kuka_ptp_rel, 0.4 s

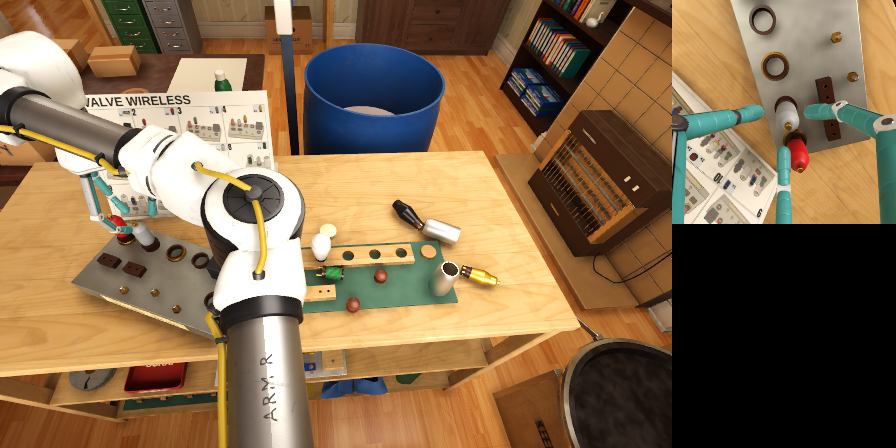R joints 99 25 -85 68 94 -99 -44, 717 -166 162, -2 2 -100, 4 100 2, 48, tips 0 -30 199, 26 15 199, -27 15 200. Torso joints 332. Base. Camera 186 -302 674, 50 -33 -80, -50 -87 4

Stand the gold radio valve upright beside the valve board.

PTP_REL {A1 0.64, A2 18.35, A3 1.62, A4 19.24, A5 1.41, A6 2.63, A7 19.74}
GRIP(48.0)
